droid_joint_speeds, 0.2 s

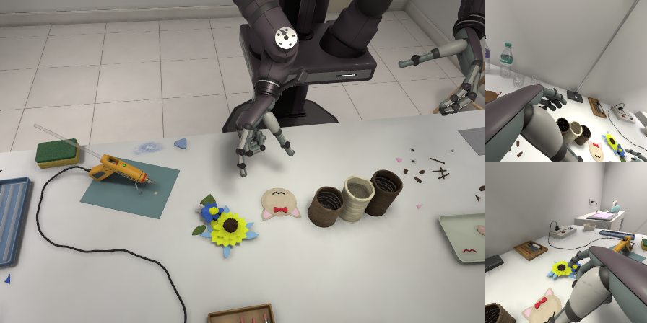R joints 44 23 51 115 68 -50 -27, 637 -290 107, 62 20 -76, 38 -92 7, 82, tips 15 -25 137, 15 110 140, 6 35 80, -9 32 70, -22 32 63. L joints -35 8 -21 108 43 16 7, 607 37 278, 18 -84 -51, -96 -25 8, 114, tips 15 24 137, 21 -109 141, 4 -109 141, -13 -110 136, -28 -111 118. Torso joints 360. Camera 1128 -465 722, -62 15 -77, 17 98 5

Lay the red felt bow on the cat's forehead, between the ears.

[0.15, -0.20, 0.11, 0.39, -0.34, -0.11, 1.07, 0.28, 0.000, 0.000, 0.000, 0.000, 0.000, 0.000, 0.000, 0.000, 0.000, 0.000, 0.000, 0.000, 0.000, 0.000, 0.000, 0.00, 0.00, 0.00, 0.00, 0.00, 0.00, 0.00, 0.00, 0.000, 0.000, 0.000, 0.000, 0.000, 0.000, 0.000, 0.000, 0.000, 0.000, 0.000, 0.000, 0.000, 0.000, 0.000, -0.001]
